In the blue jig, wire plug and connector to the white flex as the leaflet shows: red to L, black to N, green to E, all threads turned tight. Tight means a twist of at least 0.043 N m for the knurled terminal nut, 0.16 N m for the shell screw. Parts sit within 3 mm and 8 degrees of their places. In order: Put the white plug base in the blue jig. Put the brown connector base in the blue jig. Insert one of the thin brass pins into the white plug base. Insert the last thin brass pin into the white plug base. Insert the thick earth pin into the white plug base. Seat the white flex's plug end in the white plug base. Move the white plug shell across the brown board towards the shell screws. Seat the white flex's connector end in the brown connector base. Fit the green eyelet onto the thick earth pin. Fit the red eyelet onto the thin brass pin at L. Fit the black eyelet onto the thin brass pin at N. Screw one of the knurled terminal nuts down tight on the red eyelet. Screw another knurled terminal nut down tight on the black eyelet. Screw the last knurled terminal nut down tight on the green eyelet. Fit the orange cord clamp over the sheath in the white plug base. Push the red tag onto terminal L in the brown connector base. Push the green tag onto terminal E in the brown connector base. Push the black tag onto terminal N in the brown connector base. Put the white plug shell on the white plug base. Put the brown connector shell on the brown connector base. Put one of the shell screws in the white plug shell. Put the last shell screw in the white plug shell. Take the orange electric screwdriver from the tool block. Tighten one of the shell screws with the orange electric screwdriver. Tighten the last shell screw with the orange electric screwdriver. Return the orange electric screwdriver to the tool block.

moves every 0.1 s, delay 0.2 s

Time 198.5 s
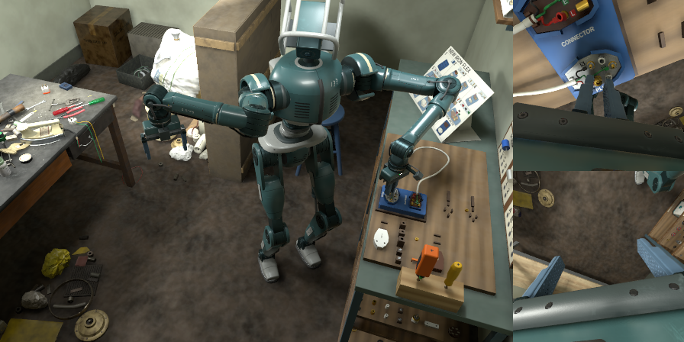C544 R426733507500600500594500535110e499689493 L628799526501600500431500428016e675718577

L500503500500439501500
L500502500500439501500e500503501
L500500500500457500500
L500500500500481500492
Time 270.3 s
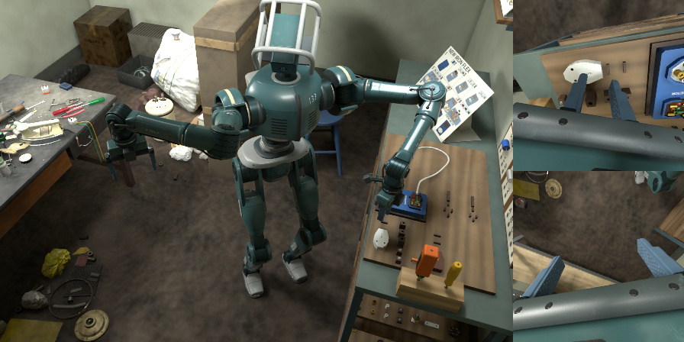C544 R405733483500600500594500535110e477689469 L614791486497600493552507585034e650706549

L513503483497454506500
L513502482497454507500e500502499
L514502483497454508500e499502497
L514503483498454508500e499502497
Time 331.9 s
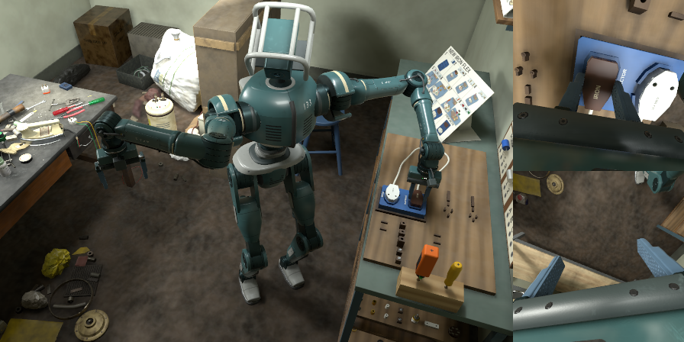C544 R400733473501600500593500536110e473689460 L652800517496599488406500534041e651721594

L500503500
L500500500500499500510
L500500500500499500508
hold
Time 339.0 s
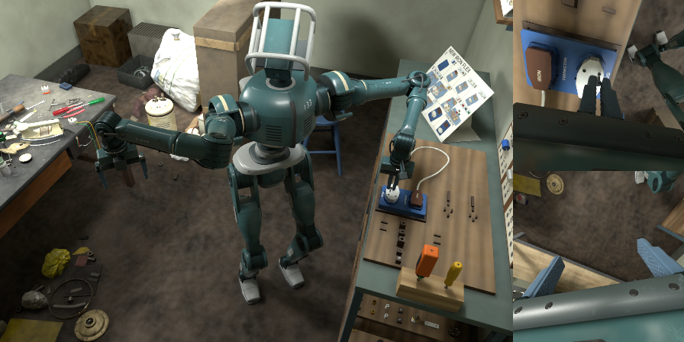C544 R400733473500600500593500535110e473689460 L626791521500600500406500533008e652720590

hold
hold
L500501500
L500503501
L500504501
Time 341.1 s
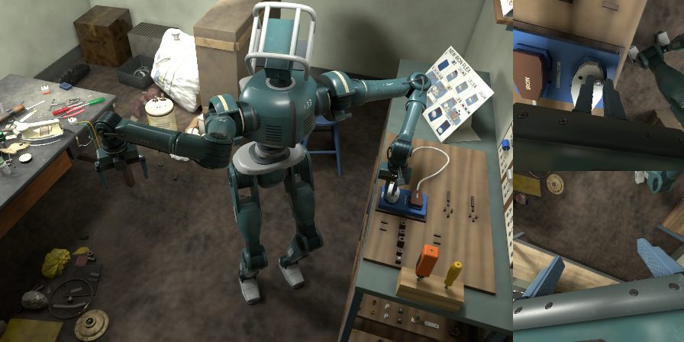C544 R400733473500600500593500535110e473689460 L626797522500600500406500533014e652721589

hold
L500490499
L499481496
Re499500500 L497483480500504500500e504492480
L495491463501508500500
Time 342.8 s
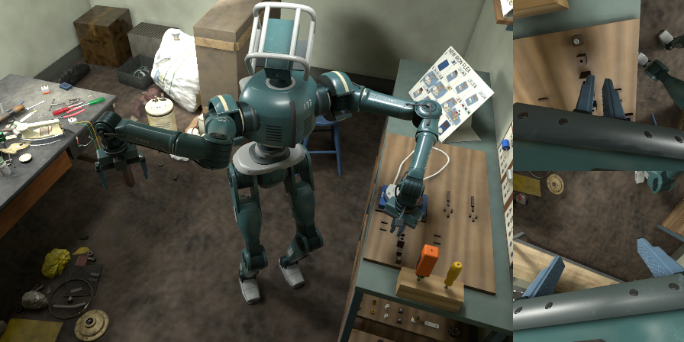C544 R400733473500600500593500536110e473689460 L619792468500600501425499566014e644716535

L500506500
hold
hold
hold
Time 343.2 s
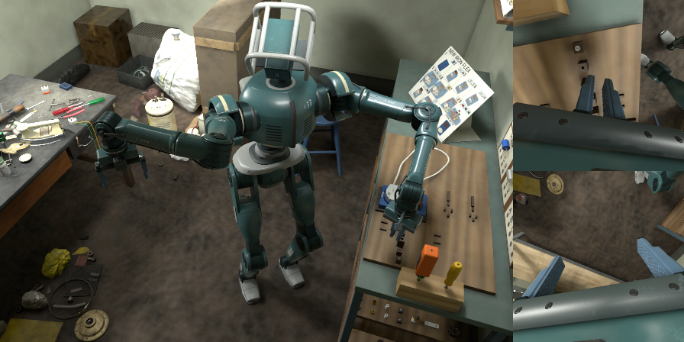C544 R400733473500600500593500536110e473689460 L619794467500600500425500566014e644717535

L503502490
L505505480
L506511474
L506515474
L504516481
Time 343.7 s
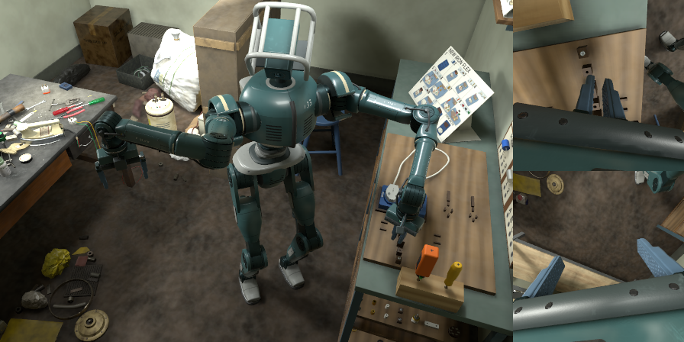C544 R400733473500600500593500535110e473689460 L620795462500600500425500566014e641719529

L502513488
L501508495
hold
L501500500
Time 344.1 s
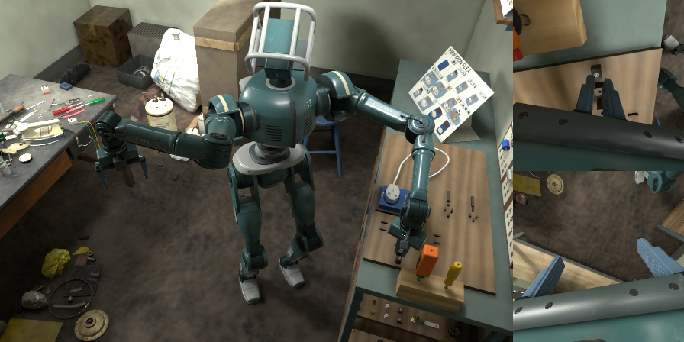C544 R400733473500600500593500535110e473689460 L622801455500600500425500566014e637723524

hold
L500500500
L500505500
L501509500
L501511500
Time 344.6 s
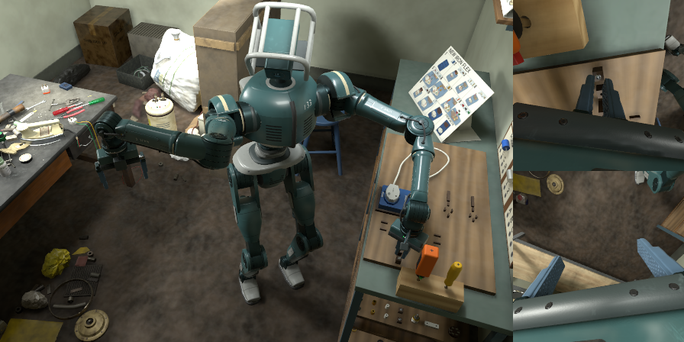C544 R400733473500600500593500535110e473689460 L622802455500600500425500566014e637723524

L500510500
L499508500
L500506500
hold
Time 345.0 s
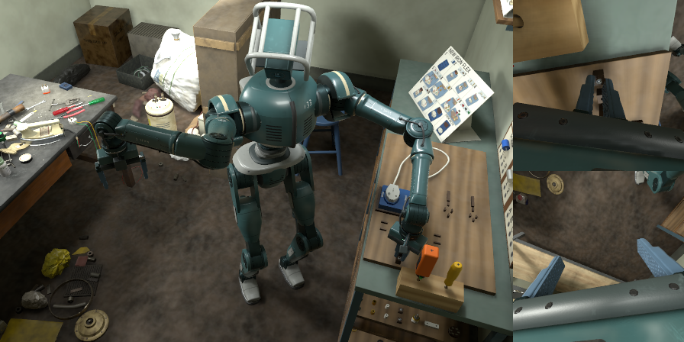C544 R400733473500600500593500535110e473689460 L622806455500600500425500566014e636726524

hold
L500502500500500500486
hold
hold
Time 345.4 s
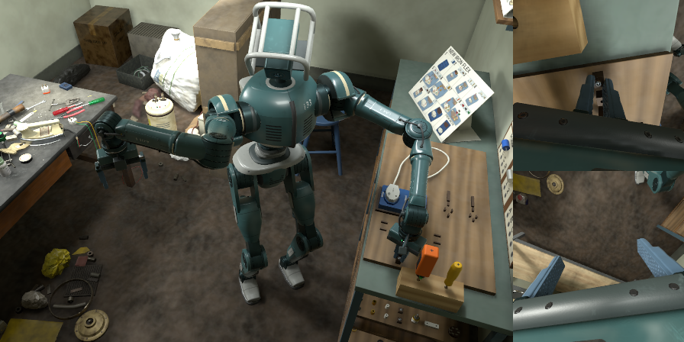C544 R400733473500600500593500536110e473689460 L622807455500600500425500566014e636726524

hold
L501502500
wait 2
L501494500
L501485500
L500473500e504483504
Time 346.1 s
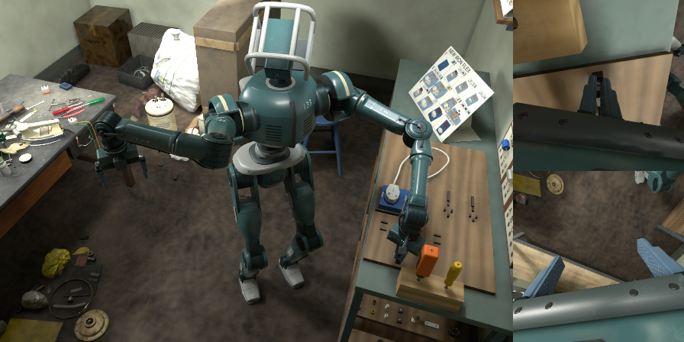C544 R400733473500600500593500535110e473689460 L622807455500600500425500566008e636725524

L500467502
L501463508500499500500
L502465517501497500500
L506476533501494500500
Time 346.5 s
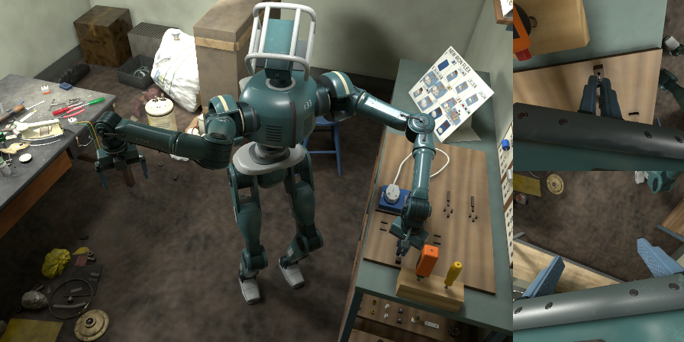C544 R400733473500600500593500535110e473689460 L622793456500600500425500566008e639718527

L508490546500492500500
L509499553500491501500
L509500554500490501500
L509501554501490500500e516499550
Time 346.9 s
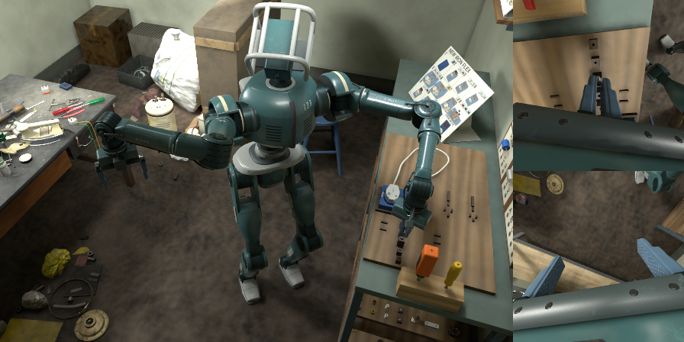C544 R400733473500600500593500536110e473689460 L625787470500600499419501559008e648714543

L509501555501490500500e512500551
L509501555501491500500e509502555
L509501555501491500500
L509501553501491500500
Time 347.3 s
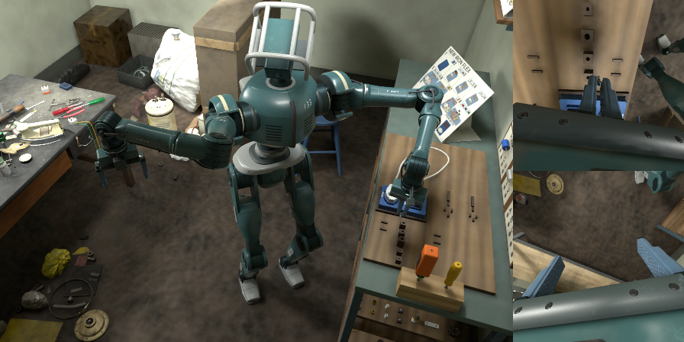C544 R400733473501600500593500535110e473689460 L629787496500600500411500545008e653715565

L509502549501491500500
L507505537500493500500
L504508524500496500500
L502510511501498500500
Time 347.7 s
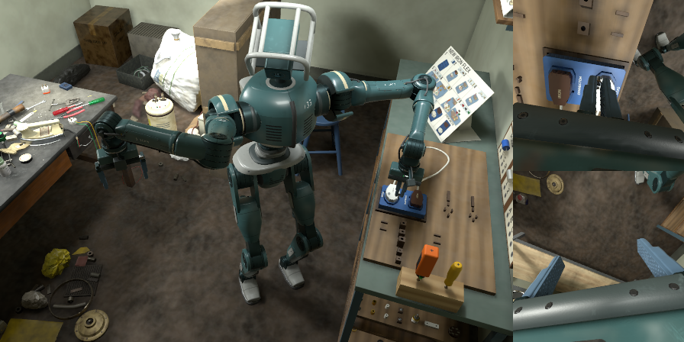C544 R400733473500600500593500535110e473689460 L632787515500600500406500535008e652718587

L501510504
L500507500
hold
hold
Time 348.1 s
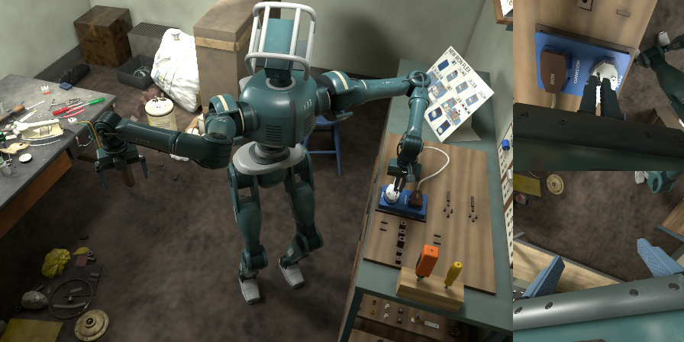C544 R400733473500600500593500535110e473689460 L632791519500600500405500532008e652719590

hold
L501501500
L501503501
L501505501
L501506500
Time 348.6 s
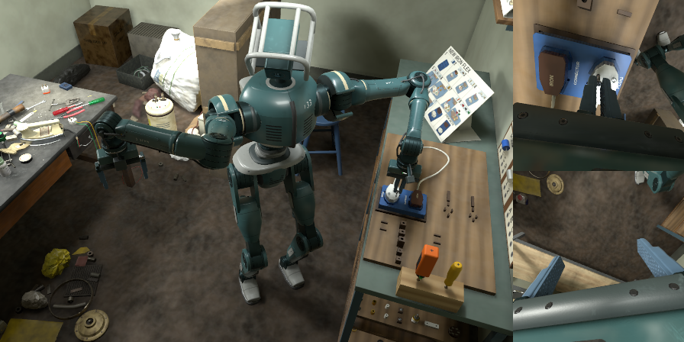C544 R400733473500600500593500535110e473689460 L632792519500600500405500532008e652719590

L500506500
L500505500
L500505500
L500506499
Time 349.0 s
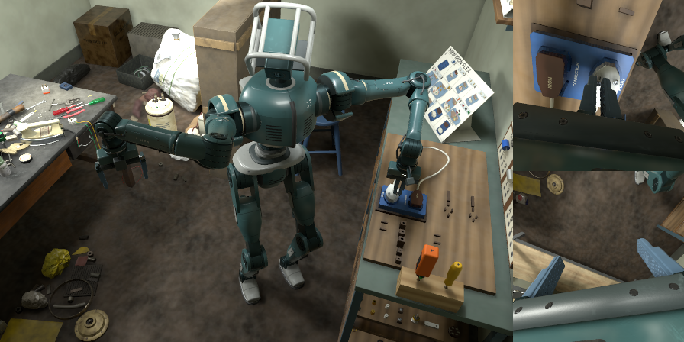C544 R400733473500600500593500536110e473689460 L633795519500600500405500532008e652720589

L500506499
L500505500
L500504500
hold
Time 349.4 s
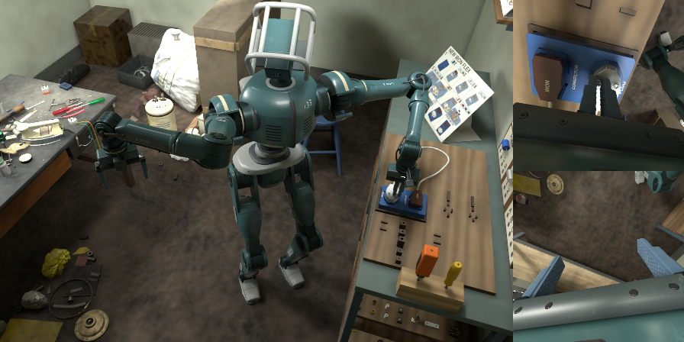C544 R400733473500600500593500536110e473689460 L633797519500600500405500532008e652720588

hold
hold
L500500500500501500510
L500500500500501500506
hold
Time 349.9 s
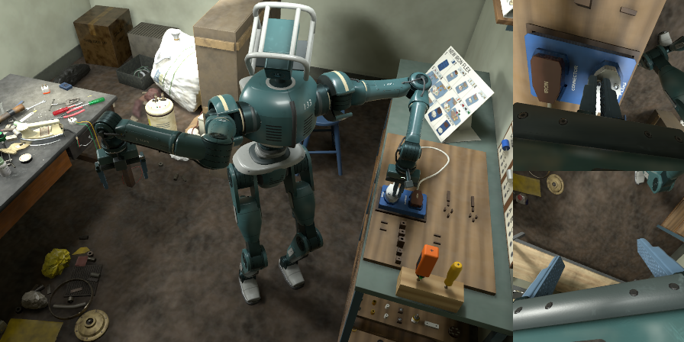C544 R400733473500600500593500535110e473689460 L632797519500600500405500533008e652720588

hold
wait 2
L500491501
L500482501
L500481500
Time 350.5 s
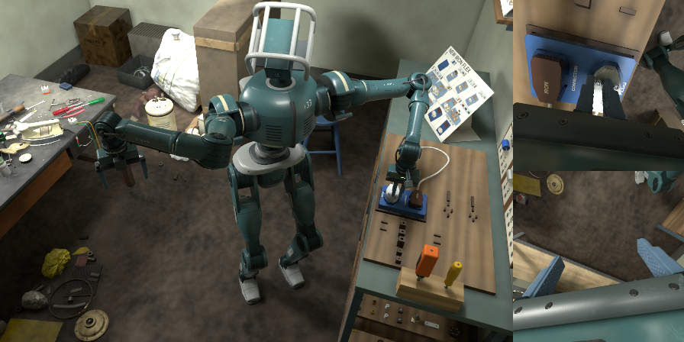C544 R400733473500600500593500535110e473689460 L632796519500600500406500533014e652720589

L500485500
L500492500
L500497500
L500500500
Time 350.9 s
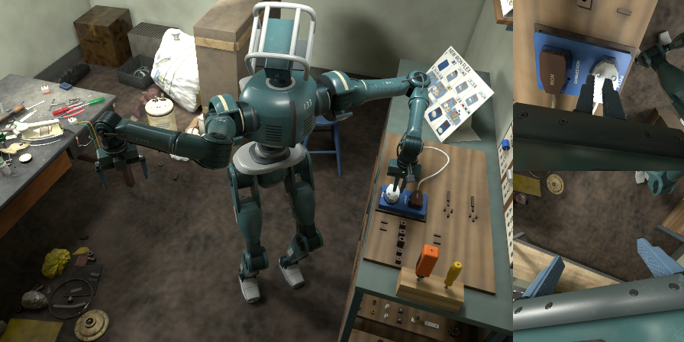C544 R400733473500600500593500535110e473689460 L633790519500600500406500533014e652719590

hold
hold
B504496500
B512490500
B521482499
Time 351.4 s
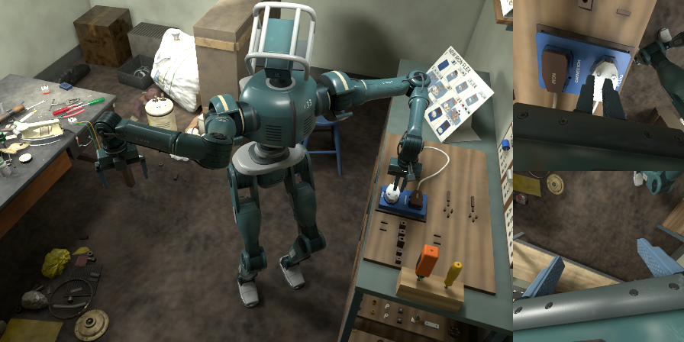C544 R400733473500600500593500535110e472689459 L632789519500600500406500533014e651719590

B529476499
B535471499
B539467499
B541465499
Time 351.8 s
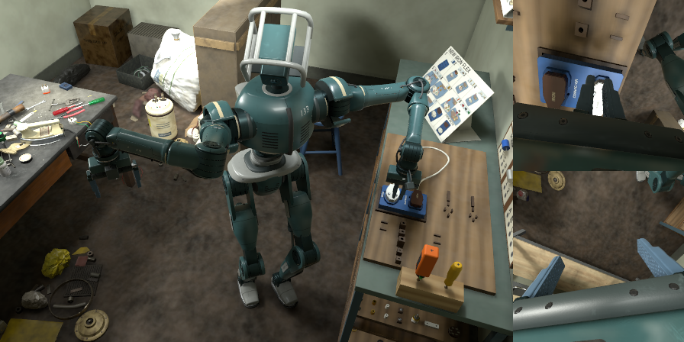C544 R395733459500600500594500535110e467689446 L627789505500600500406500534014e647719576

B540466499
B537469500
B532473500
B526478499
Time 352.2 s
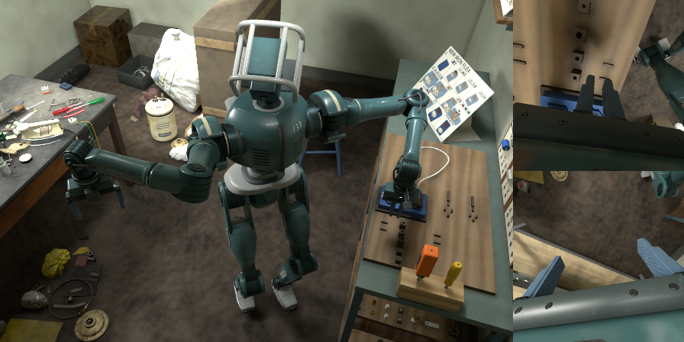C544 R387733438500600500594500535110e460689425 L620790483500600500406500534014e639719554

B519484499
B511491500
hold
hold
